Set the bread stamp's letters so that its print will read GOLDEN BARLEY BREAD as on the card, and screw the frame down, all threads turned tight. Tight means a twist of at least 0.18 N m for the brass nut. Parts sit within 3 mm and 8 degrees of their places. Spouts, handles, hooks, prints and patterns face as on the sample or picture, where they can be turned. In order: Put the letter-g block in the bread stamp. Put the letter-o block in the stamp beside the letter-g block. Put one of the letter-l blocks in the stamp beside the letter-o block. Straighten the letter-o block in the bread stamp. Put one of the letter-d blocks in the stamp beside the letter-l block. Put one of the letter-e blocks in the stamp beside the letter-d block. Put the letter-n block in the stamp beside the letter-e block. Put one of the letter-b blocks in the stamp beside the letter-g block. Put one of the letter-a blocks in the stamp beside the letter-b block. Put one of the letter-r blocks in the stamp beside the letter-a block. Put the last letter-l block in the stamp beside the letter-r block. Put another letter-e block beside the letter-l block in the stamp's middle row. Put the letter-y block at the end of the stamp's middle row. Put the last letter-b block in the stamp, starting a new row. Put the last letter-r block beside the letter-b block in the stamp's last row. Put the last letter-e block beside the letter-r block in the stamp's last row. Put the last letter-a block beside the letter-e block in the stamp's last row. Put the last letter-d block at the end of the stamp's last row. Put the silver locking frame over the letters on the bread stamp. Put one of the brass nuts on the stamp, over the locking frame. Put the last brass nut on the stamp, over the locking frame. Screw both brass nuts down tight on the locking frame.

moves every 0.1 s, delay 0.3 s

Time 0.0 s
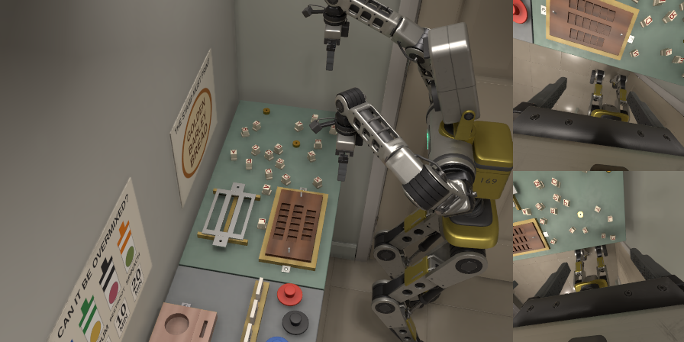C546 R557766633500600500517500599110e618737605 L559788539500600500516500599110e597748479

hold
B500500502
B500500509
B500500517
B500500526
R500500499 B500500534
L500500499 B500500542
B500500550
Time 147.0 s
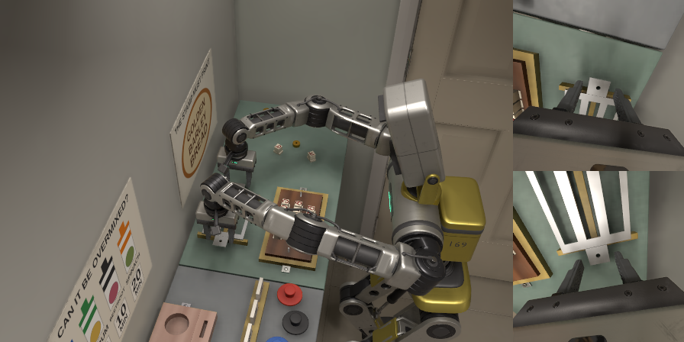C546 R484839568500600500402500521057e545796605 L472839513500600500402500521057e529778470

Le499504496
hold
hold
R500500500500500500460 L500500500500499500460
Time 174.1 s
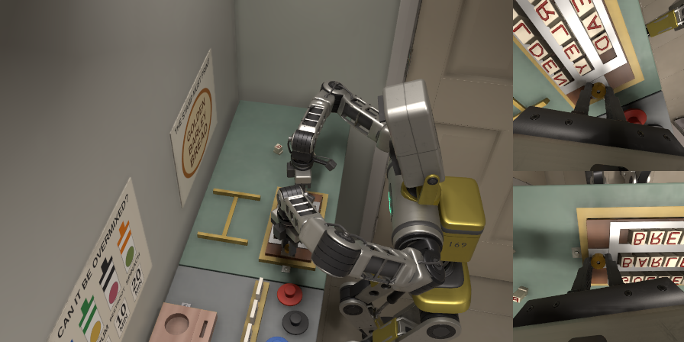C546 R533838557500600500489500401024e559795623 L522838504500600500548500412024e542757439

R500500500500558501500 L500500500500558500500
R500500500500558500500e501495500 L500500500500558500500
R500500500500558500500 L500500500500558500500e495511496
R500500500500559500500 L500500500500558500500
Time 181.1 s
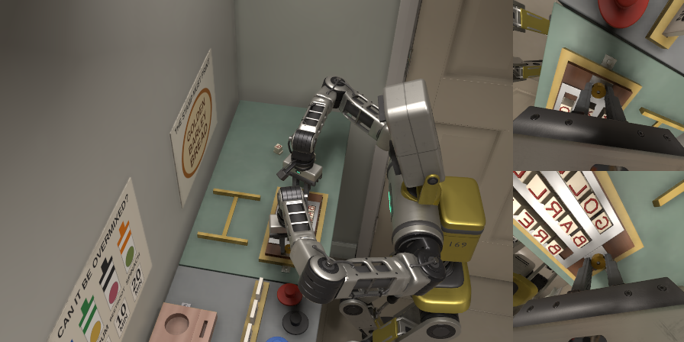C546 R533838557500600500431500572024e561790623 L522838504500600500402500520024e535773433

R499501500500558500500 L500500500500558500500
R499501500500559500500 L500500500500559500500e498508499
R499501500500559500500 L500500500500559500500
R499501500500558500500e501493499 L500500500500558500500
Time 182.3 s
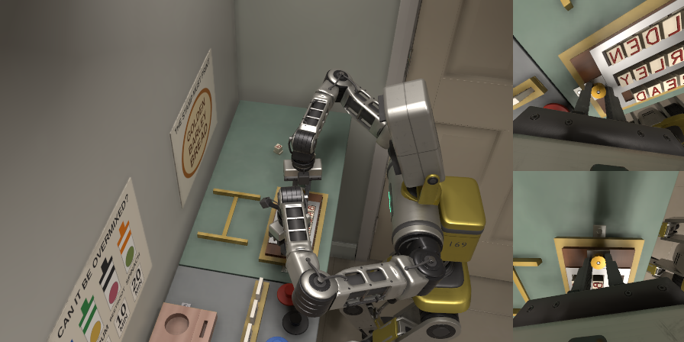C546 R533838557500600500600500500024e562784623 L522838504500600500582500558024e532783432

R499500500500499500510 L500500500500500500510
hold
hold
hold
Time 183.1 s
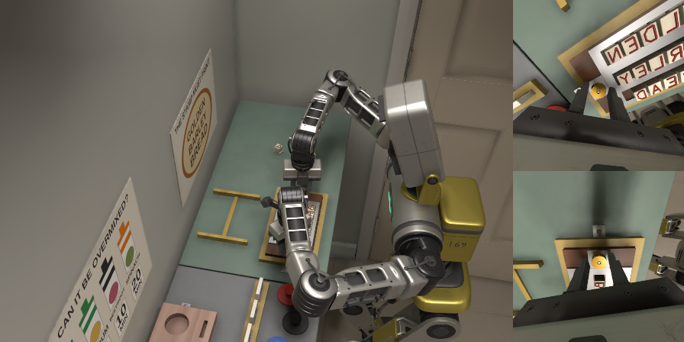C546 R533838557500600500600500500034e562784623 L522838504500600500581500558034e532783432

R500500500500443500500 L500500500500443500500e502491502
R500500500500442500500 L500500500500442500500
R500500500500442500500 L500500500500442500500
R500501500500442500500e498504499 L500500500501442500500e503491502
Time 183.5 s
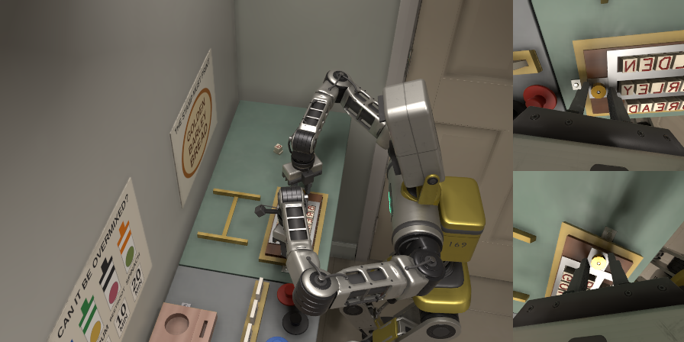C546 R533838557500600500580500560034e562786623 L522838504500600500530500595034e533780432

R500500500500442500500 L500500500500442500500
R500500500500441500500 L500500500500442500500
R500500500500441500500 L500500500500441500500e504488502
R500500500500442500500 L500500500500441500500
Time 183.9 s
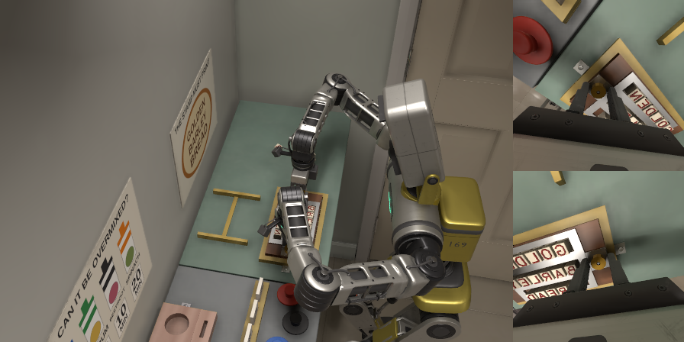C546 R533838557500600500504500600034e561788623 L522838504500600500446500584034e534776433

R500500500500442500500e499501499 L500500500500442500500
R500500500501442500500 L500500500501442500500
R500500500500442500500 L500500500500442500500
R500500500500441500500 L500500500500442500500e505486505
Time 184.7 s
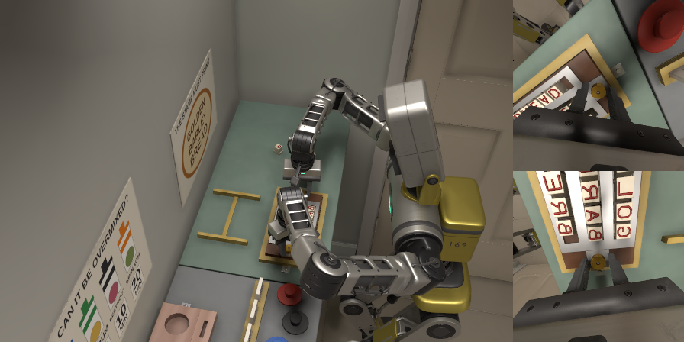C546 R533838557500600500401500485034e560793623 L522838504500600500428500431034e537766435

R500500500499442500500 L500500500500442500500e508484508
R500500500499446500500 L500500500500446500500
R500500500500453500466e500502501 L500499501500452500466
R500500499500471500500 L500500500500471500500
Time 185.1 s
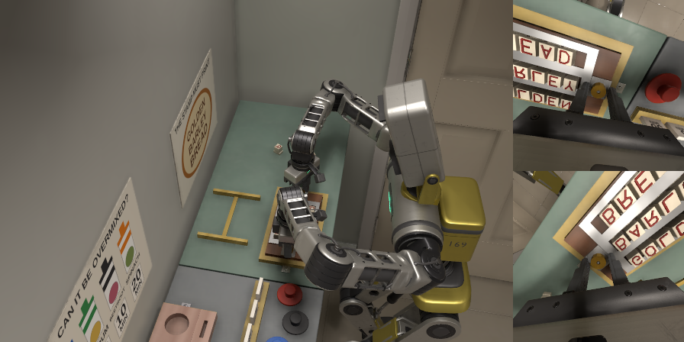C546 R533838557500600500449500414034e560795623 L522838504500600500508500400034e540760438

R500500500500490500500 L500500500500490500500
hold
R500500500500503500500 L500500500500504500500
R500500500500520500500 L500500500500521500500
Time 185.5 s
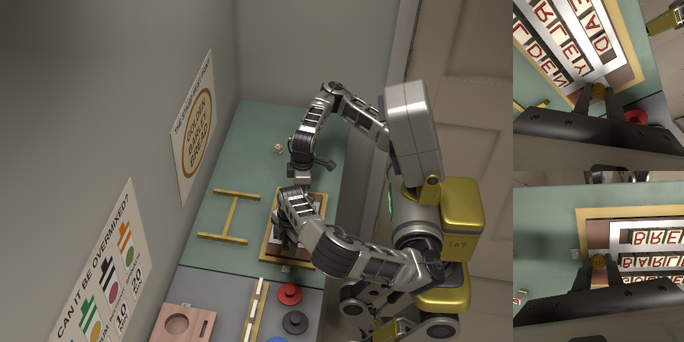C546 R533838557500600500502500400024e559795623 L522838504500600500560500420025e542757440

R500500500500540500500 L500500500500540500500
R500500500500550500500e502495502 L500500500500549500500
R500500500500552500500 L500500500500552500500
R500500500500553500500 L500500500500553500500
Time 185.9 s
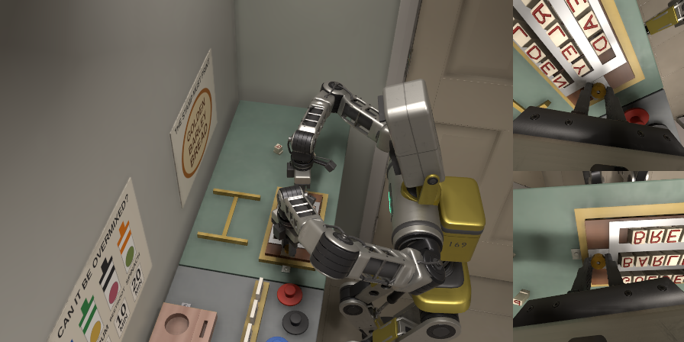C546 R533838557500600500482500402024e560795623 L522838504500600500541500409024e541759438

R500500500500554500500 L500500500500554500500e495510496
R500500500501554500500 L500500500500554500500
R500500500501553500500 L500500500500553500500
R500500500500553500500e501495500 L500500500500553500500
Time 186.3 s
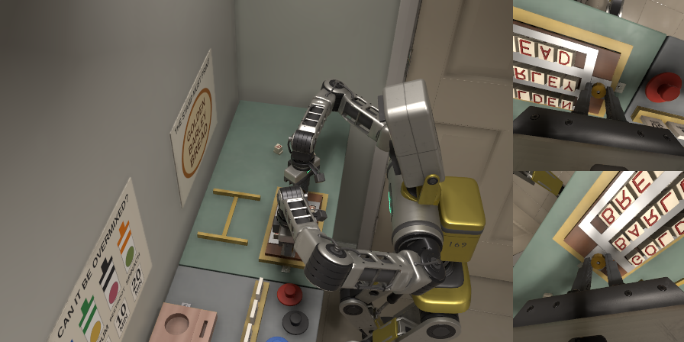C546 R533838557500600500417500444024e560793623 L522838504500600500465500406024e538765436

R500500500500554500500 L500500500500554500500
R499500500500554500500 L500500500500554500500
R499500500500554500500e501494500 L500500500500553500500e498507498
R499500500500554500500 L500500500500553500500
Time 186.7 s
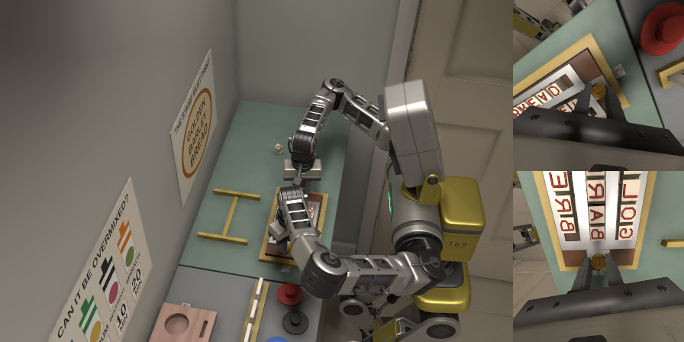C546 R533838557500600500402500521024e560792623 L522838504500600500408500461024e536770434

R499500500500554500500 L500500500500554500500
R499500500500554500500 L500500500500555500500
R499500500500555500500e501494500 L500501500500555500500e498508498
R499501500500555500500 L500501500500554500500
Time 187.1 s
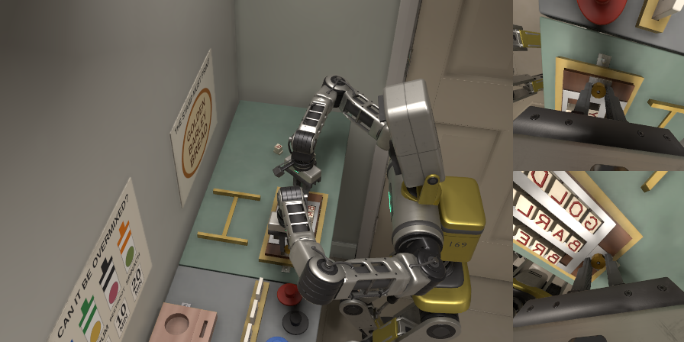C546 R533838557500600500448500585024e561790623 L522838504500600500408500539025e534774433

R500501501500554500500 L500501500500555500500
R500500500500552500500 L500501500500552500500
R500500500500546500500e501494500 L500501500500545500500e498506501
R500500499500527500500 L500501500500528500500
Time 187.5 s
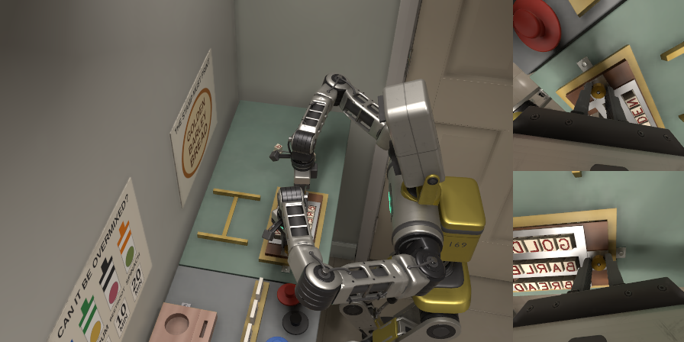C546 R533839557500600500525500597025e561788623 L522838504500600500465500594025e533778432

R500500499500511500500 L500500500500510500500
L500500500500502500500
hold
R499500499500504500500 L500500500500504500500
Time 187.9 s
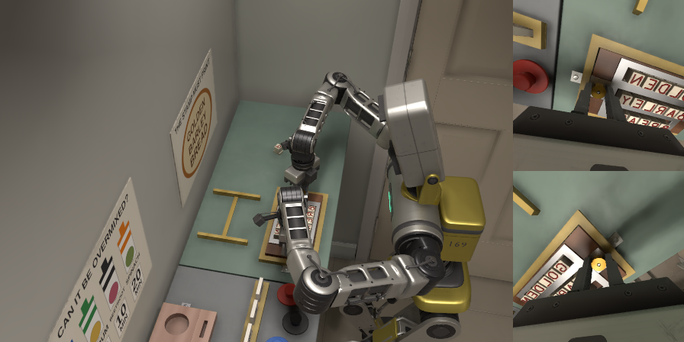C546 R533839557500600500570500572025e561786623 L522838504500600500516500599025e533780432

R499500499500523500500 L500500500500523500500
R499500499500544500500 L500500500500543500500
R499500499500552500500 L500500500500551500500e499504500
R499500499500548501500 L500500501500549500500
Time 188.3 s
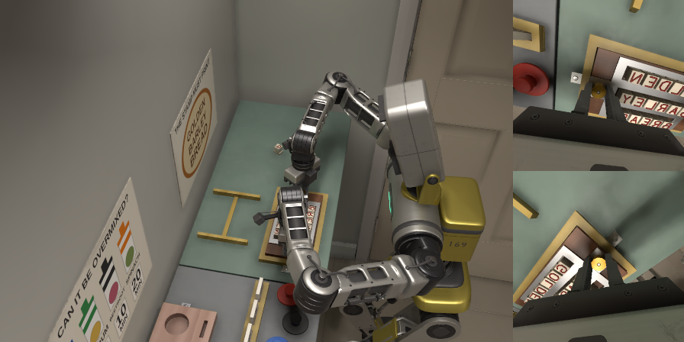C546 R533839557500600500575500567025e561786623 L522838504500600500524500597024e532781432

R498500499500531501500e501495500 L500500501500530500500
L500500500500511500500
hold
L500500500500502500500
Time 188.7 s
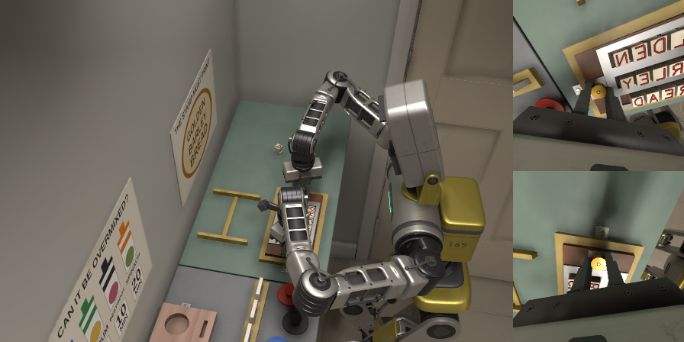C546 R533839557500600500600500504025e562784623 L522838504500600500579500562025e532783432

hold
hold
R499500500500500500512 L500500500500501500512
hold
hold
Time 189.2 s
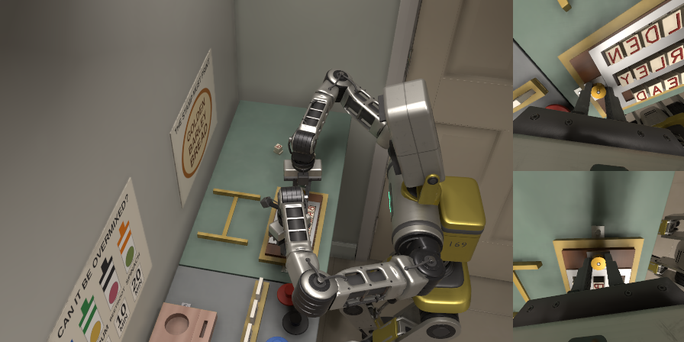C546 R533839557500600500600500500024e562784623 L522838504500600500581500558025e532783432

hold
R500499500 L500499500
R500493500 L500493500
R500485500 L500485500
R500475502 L500476498
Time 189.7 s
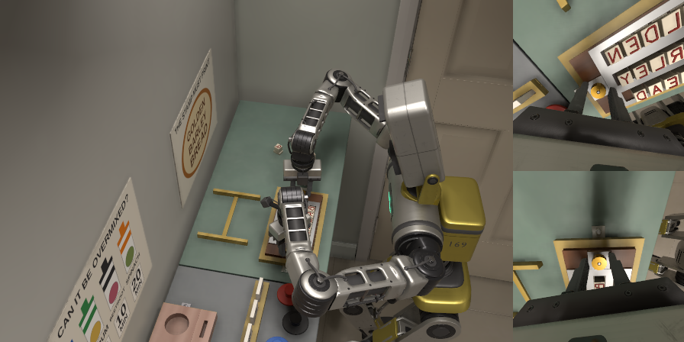C546 R533839557500600500600500500036e562784623 L522838504500600500582500558037e532783432

R501468505 L499469495
R502464510 L498464490
R503463515 L497462485
R504465519 L496465481
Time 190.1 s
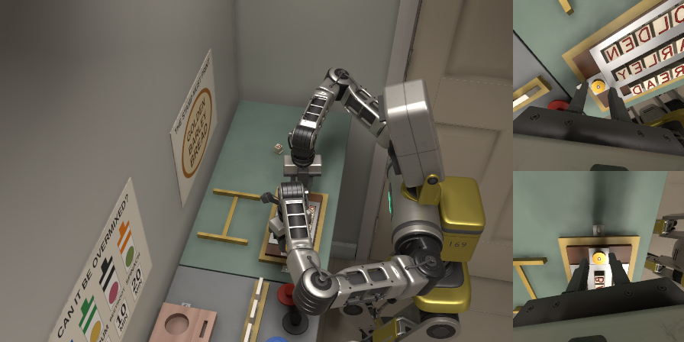C546 R533830558500600500600500500036e563780623 L522830503500600500582500557037e533779432

R504471521e519487510 L496471479e512489487
R503481518500500500500e518488508 L497481482
R502489513e513493506 L498490487
R501496507 L499496494
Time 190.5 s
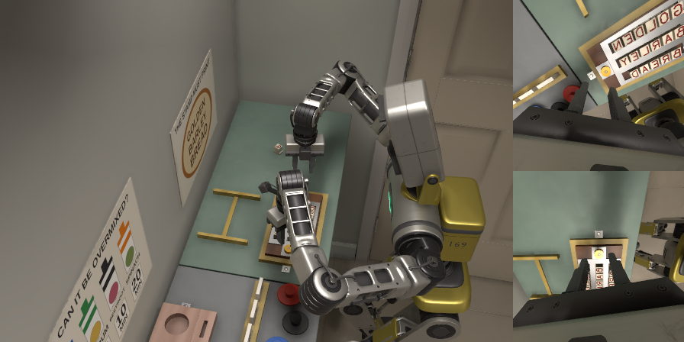C546 R535815564500600500600500500036e570775626 L520815496500600500582500558037e538773426

R500499502 L499499498
L500500500
hold
hold
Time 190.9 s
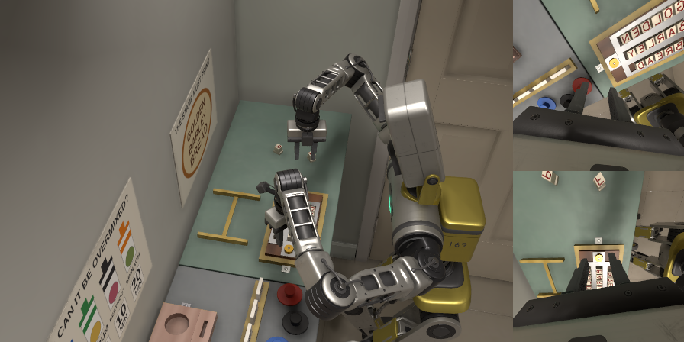C546 R536811569500600500600500500036e574774628 L519811491500600500582500558037e539773424

hold
hold
hold
hold
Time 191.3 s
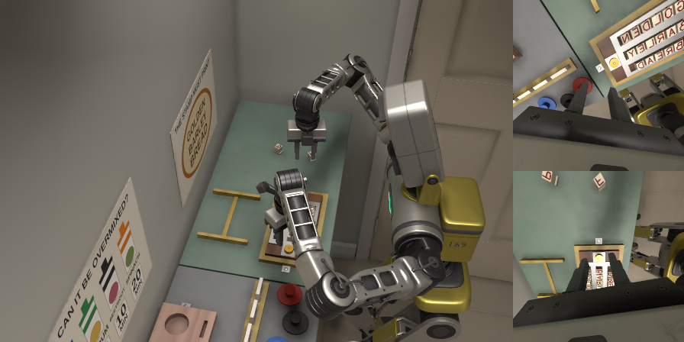C546 R535811569500600500600500500036e574774628 L519811491500600500582500558037e539773424

hold
hold
hold
hold
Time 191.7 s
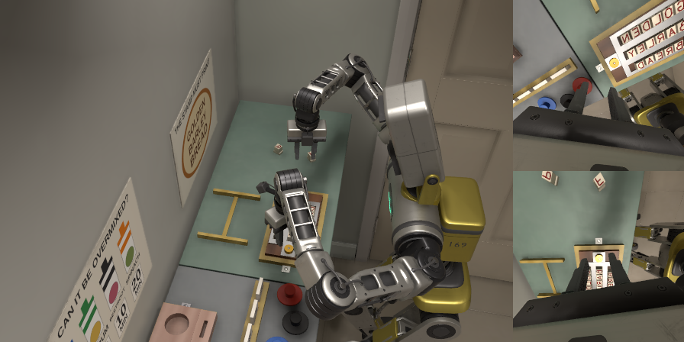C546 R535811569500600500600500500036e574774628 L519811491500600500582500558037e539773424

done
